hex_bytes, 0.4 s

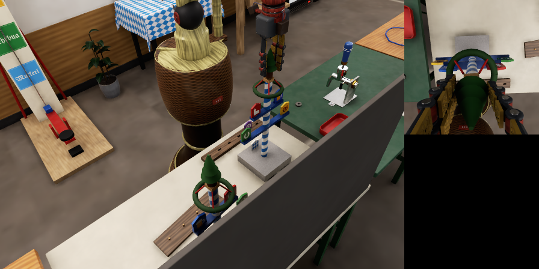R 163 539 849, 0 100 1, -78 1 -62, 44. Base. Camera 1012, -7 69 72, 99 10 0

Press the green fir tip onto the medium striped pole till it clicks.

8017FC899800800800BB5800800800
